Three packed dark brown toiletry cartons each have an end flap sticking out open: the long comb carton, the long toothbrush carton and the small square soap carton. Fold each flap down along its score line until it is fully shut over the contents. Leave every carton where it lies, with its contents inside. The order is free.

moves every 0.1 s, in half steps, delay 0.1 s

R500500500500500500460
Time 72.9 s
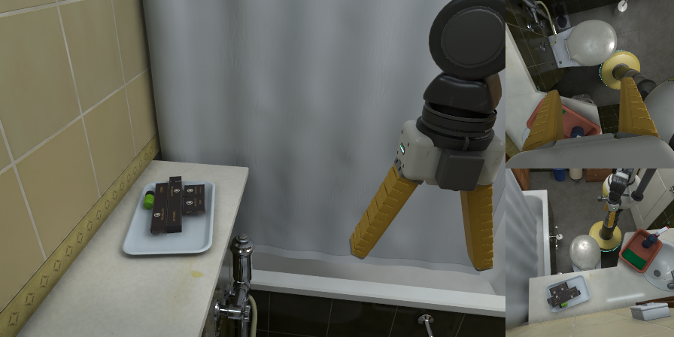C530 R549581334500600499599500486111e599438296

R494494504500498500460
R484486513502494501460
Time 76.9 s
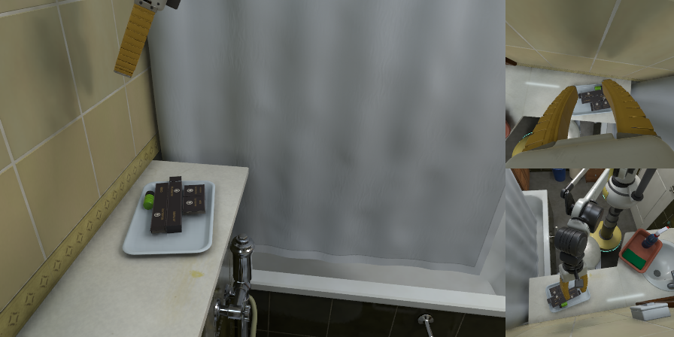C530 R445544416454588510486482597050e557495335

R500528500e500528500
R500534500e501534498
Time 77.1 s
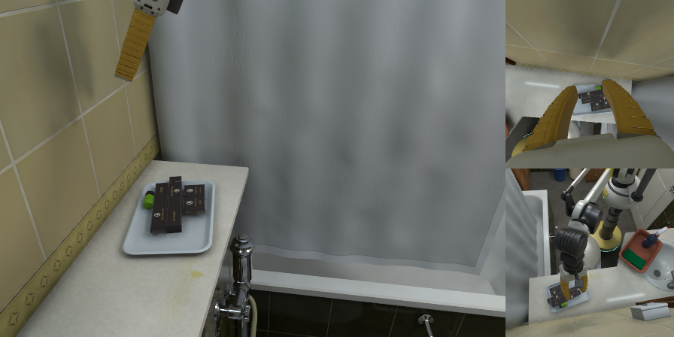C530 R445547416454588510486482597050e557496335

R500542500e503536499
R500546500e503532499
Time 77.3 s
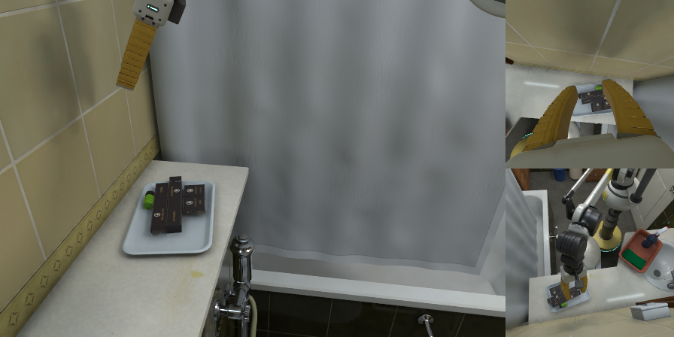C530 R445551416454588510486482597050e557500335

R500542500e503532499
R500534500e500536500
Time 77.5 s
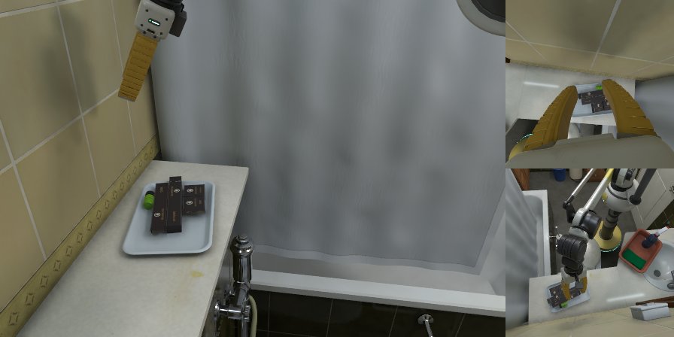C530 R444556416454588510486482597050e558503335

R502534501e500536500
R502536501e500536500
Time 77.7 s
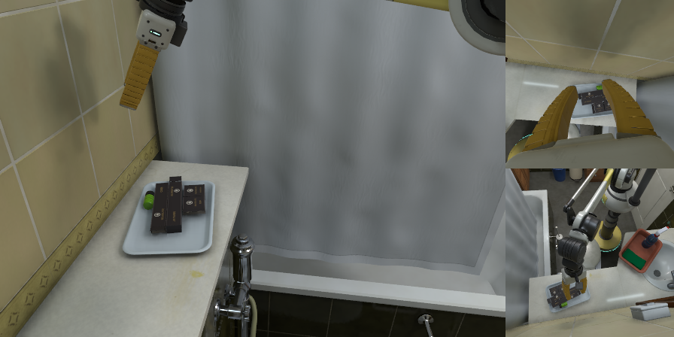C530 R444560416454588510486482597050e558507335

R500538500e500538500
R498536499e500538500
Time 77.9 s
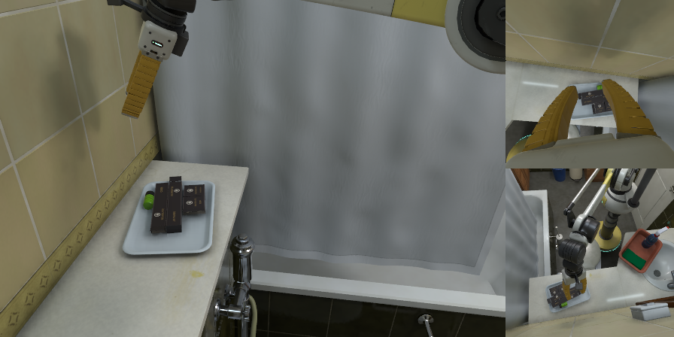C530 R445564416454588510486482597050e558511335

R500532500e500534500
R500534500e500534500
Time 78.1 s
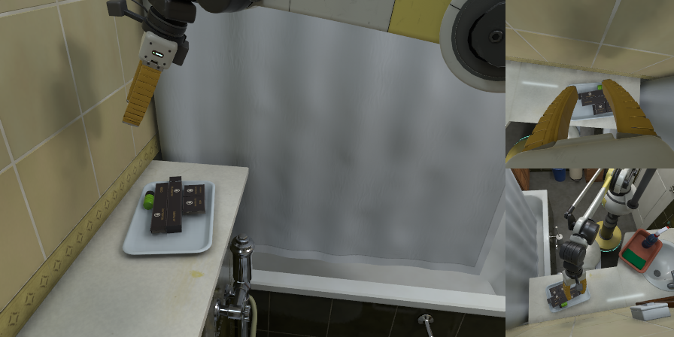C530 R444568416454588510486482597050e558515335

R500532500e500534500
R500534500e500534500
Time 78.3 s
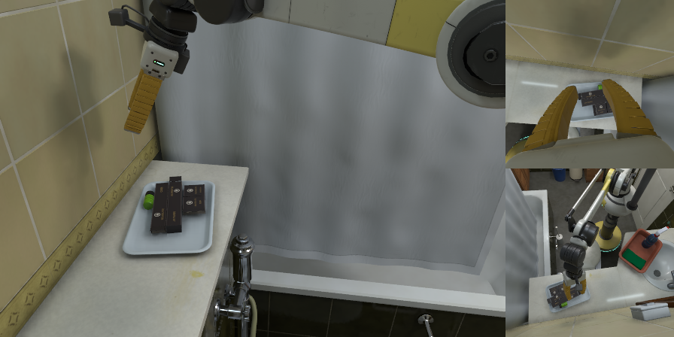C530 R445571416454588510486482597050e558518335

R500534500e500536500
R500534500e500534500
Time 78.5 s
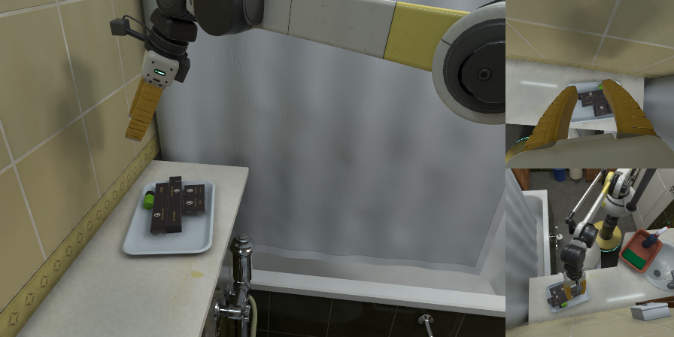C530 R445575416454588510486482597050e558522335

R500534500e501534498
R500532500e500534500
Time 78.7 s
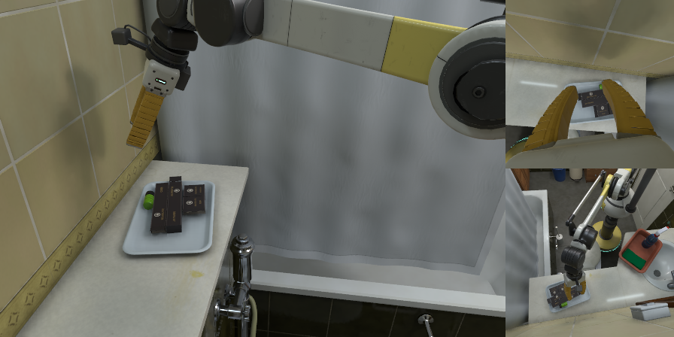C530 R445579416454588510486482597050e558526335

R500534500e501534498
R500534500e501534498
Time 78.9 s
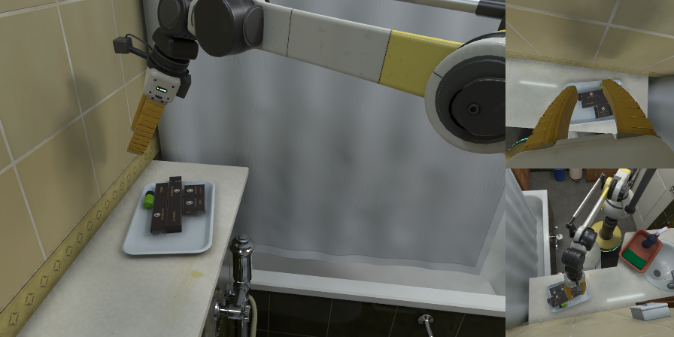C530 R445582416454588510486482597050e558529335

R500532500e500534500
R500532500e500534500
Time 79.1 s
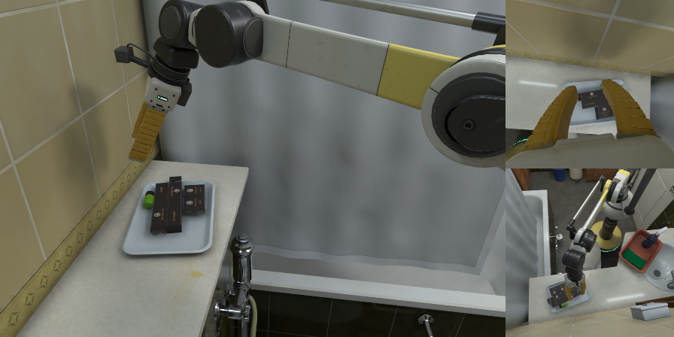C530 R444586416454588510486482597050e558533335

R500532500e500534500
R500534500e501532498
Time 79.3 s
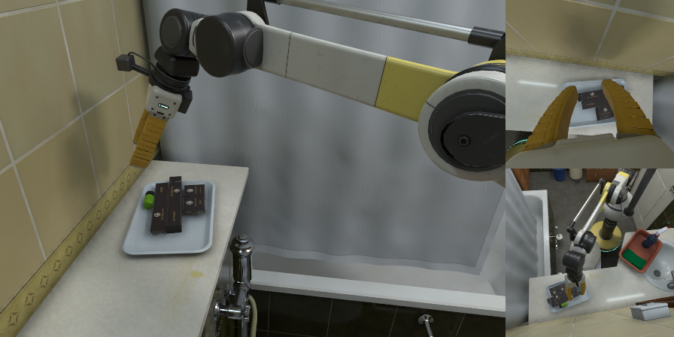C530 R445589416454588510486482597050e557537335

R500534500e501532498
R500532500e501532498
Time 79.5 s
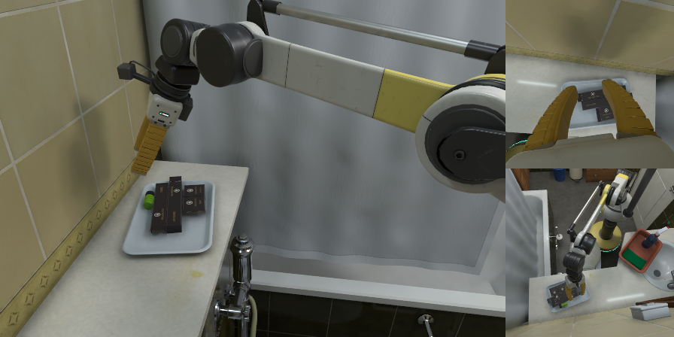C530 R445593416454588510486482597050e558540335

R500532500e500532500
R500532500e501532498
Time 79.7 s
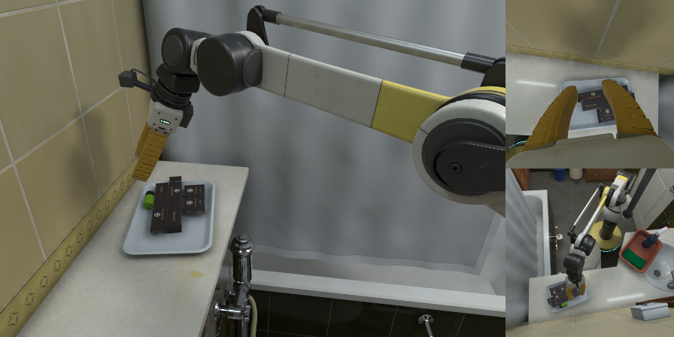C530 R445597416454588510486482597050e558544335

R500528500e500532500
R500530500e501532498
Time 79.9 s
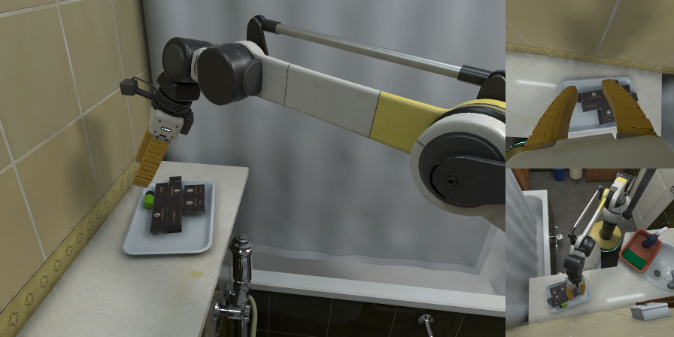C530 R444600416454588510486482597050e557547335

R500530500e501532498
R500530500e501530498
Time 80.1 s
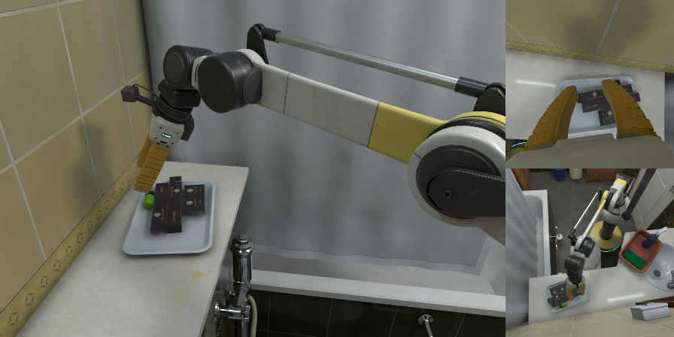C530 R444603416454588510486482597050e557551335

R502530501e503532499
R500536500e501534498
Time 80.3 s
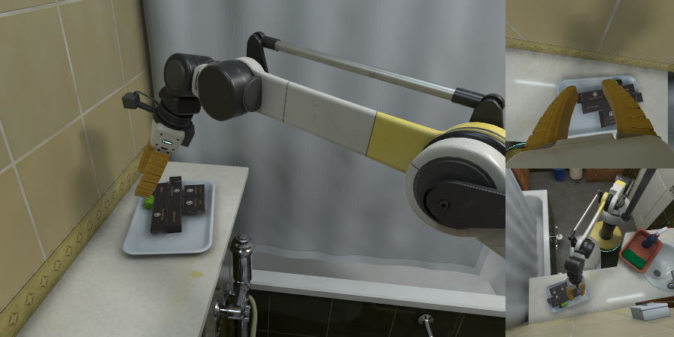C530 R445606416454588510486482597050e557554335

R500534500e501534498
R501528498e500536500
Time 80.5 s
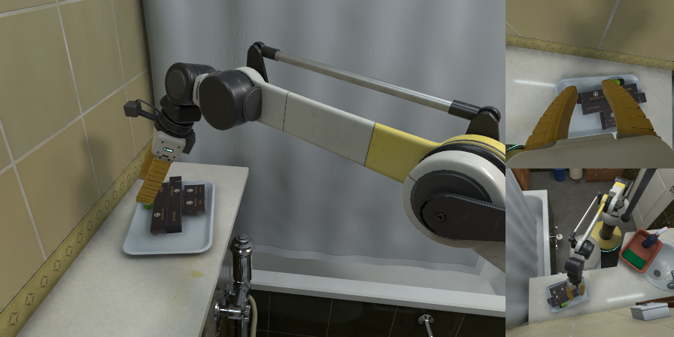C530 R445610416454588510486482597050e558557335

R500520500e500538500
R500514500e500526500
